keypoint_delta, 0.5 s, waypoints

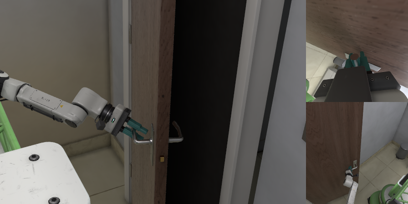R -12 1076 1376, 87 39 -31, 47 -85 24, 20. Camera 2076, 1 56 83, 100 -2 0

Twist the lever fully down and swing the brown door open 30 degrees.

R405491510496492486478527471
